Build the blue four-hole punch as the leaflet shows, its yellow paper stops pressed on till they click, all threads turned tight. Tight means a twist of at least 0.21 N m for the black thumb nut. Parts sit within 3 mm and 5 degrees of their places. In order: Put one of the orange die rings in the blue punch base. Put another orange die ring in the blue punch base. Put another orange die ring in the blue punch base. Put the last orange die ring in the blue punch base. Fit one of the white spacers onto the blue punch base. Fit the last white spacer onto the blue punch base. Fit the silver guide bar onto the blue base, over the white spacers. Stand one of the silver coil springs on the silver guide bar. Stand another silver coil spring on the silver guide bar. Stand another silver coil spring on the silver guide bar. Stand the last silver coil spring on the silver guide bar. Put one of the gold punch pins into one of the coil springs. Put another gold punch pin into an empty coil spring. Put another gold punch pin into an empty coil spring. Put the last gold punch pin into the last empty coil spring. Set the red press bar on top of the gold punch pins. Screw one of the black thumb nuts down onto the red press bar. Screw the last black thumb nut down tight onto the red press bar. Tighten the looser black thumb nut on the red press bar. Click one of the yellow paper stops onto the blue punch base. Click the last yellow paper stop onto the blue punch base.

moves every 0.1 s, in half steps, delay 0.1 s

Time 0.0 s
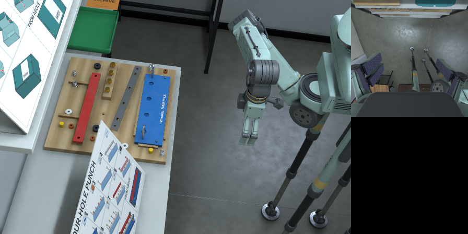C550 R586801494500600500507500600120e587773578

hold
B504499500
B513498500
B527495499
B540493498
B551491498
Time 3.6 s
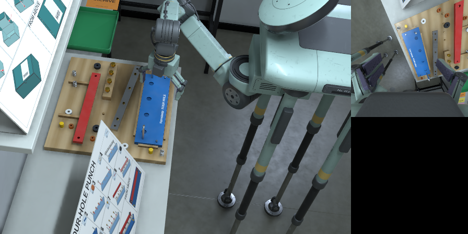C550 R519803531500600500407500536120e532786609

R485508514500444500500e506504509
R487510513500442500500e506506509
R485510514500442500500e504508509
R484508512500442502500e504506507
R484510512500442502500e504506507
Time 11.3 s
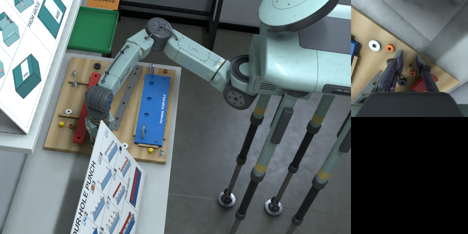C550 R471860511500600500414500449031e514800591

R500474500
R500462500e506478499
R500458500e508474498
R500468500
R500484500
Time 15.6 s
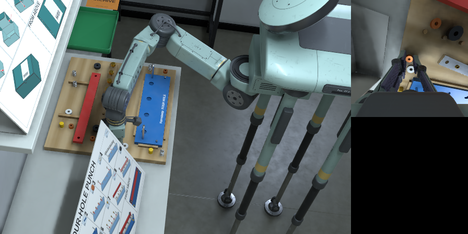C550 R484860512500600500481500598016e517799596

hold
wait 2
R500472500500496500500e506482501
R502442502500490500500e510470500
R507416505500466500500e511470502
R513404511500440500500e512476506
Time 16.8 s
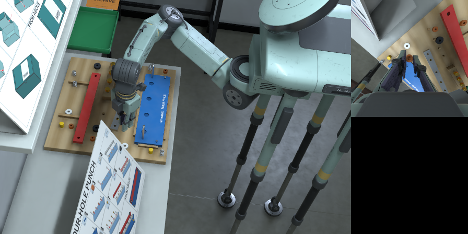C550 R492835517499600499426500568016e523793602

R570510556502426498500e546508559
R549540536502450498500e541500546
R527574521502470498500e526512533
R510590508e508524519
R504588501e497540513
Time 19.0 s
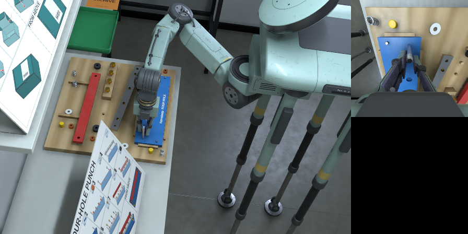C550 R508856530499600499400499508016e532803618

hold
R500500500
hold
R500500500500500500510
hold
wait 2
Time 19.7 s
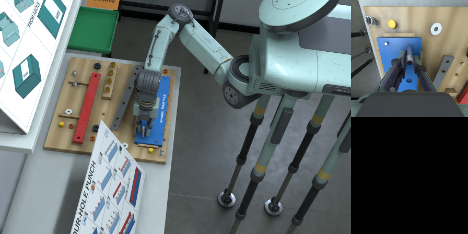C550 R508857530499600499400499508019e532804618

hold
hold
R500472500
R500440500
R498410500500498500500e506458490
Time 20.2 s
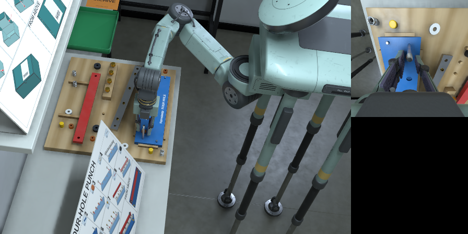C550 R508854530499600498400499508026e532803618

R494400499500494498500e503454485
R470422494502482498500e488470476
R444450488502466500500
R424478482502448500500e460508460
R418494482502434500500e466494460
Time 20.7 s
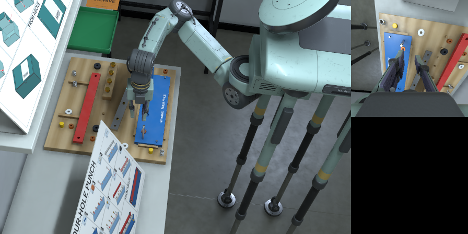C550 R502835529499600499400499495026e530795613

R416500482502428502500e468496460
R414502483500426502500e464510459
R414508483500424502500e465508455
R416514482500426502500e472498457
R418524482500426502500e472508457
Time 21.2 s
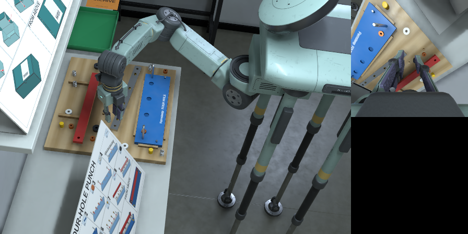C550 R481834524501600499422500437026e521796602

R424540482500432502500e468528460
R442564489500446502500e474542475
R463578492498464502500e484544493
R481566498498482502500
R494540499
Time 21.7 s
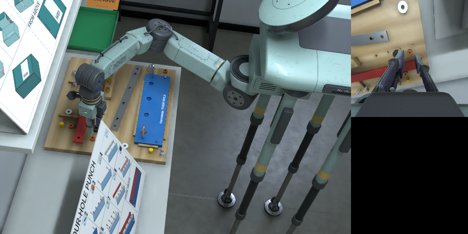C550 R464849520501600500467500406026e514803593

R500518500500500502500
hold
hold
hold
R500522500
R500542500
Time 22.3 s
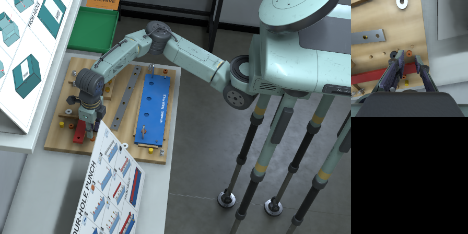C550 R464852520500600500467500405026e514806594

R500544502
R500530502
R500514500
R500506500
hold
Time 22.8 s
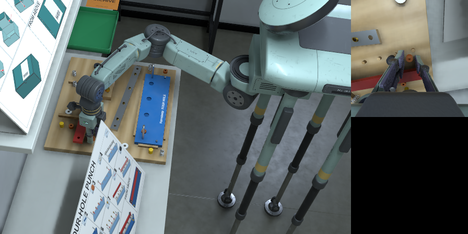C550 R464860520500600500467500406026e513811595

R500500500500500500484
hold
R500502500
hold
hold
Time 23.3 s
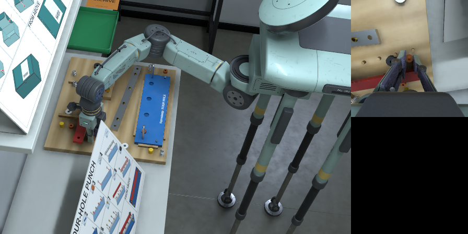C550 R463860520500600500467500406016e513811595

hold
R500500500500500500493
hold
hold
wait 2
R504478501e505482503
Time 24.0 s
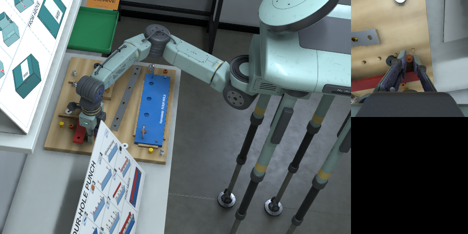C550 R464860520500600500467500406016e513811595

R512456508500504500500
R534450523500520500500
R557460536500538500500
R565476543500550498500e539478555
R563486541500558498500e540478550
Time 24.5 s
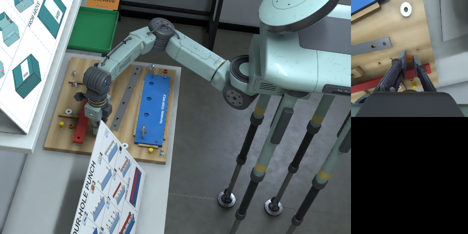C550 R468853523499600500459499409016e517806601

R560494538502560498500e539482546
R560498538502560498500e541486546
R560498538500560498500e545484545
R557500536500560498500e547484545
R557500536500558498500e549484542
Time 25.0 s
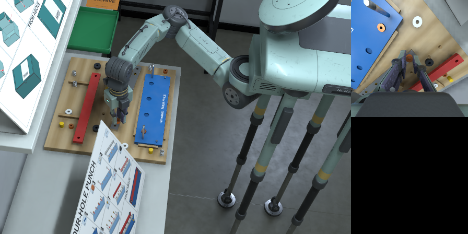C550 R486850535499600500416499446016e529801614

R558500538500558498500e552484541
R565502541500560498500e561482544
R567506544500556500500
R562514539500540500500
R555522535502524498500
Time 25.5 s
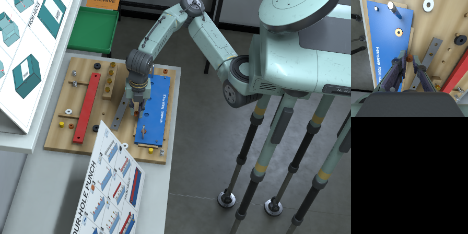C550 R502850545499600500400499496016e544797625

R533526521502510498500
R512524508500504498500
R500514500
hold
R500500500
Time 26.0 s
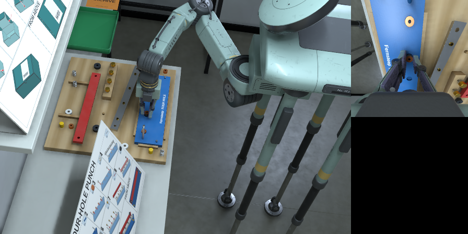C550 R510856550500600500400500508016e551800630

hold
R500502500
R500506500
R500510500
R500510500
hold
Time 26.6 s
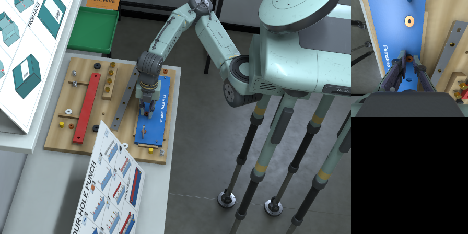C550 R510857550500600500400500507016e551800631

hold
hold
R500500500500500500510
hold
hold
hold
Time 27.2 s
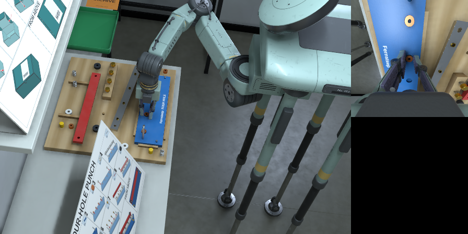C550 R510857550500600500400500507022e551801631

hold
hold
R500470502e505482497
R502440508500500500505e514470497
R508420525e530468504
R512416544e549478518
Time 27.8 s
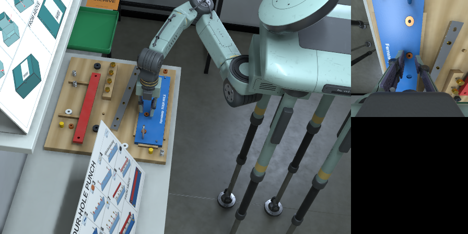C550 R510852550500600500400500507026e552797630

R518428570e568492528
R524450589e582510535
R527470603e600508535
R528484606e613498528
R528494606e615490517
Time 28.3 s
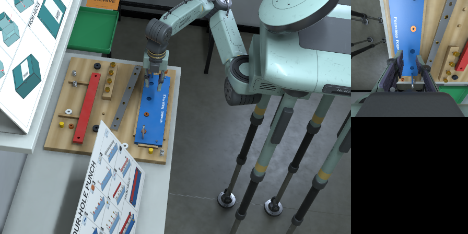C550 R515836569500600499400500507031e571796637

R531498608e611496510
R530500606e607494502
R528506604e598496496
R526524599e580516498
R524544587e569518497
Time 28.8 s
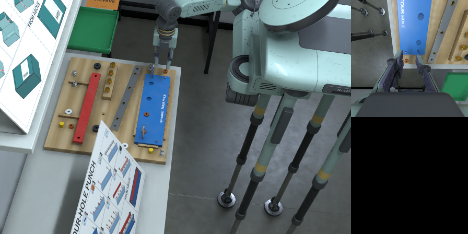C550 R523835597500600499400500507031e600795640

R516568562e552512494
R509578533e530514497
R502564510e513520503
R500540502
R500516500
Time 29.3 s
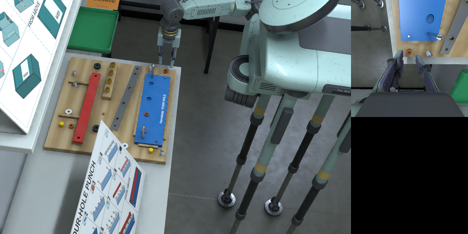C550 R526851611500600499400500507031e611800640

R500504500
hold
hold
R500520498
R502538498
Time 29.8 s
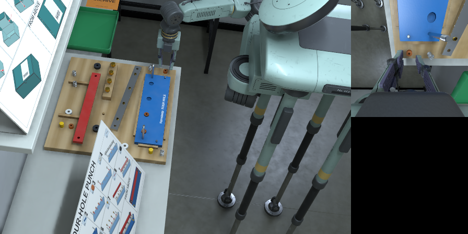C550 R526853611500600500400500507031e611801640

R502540498
R500528498
R500514500
hold
R500500500
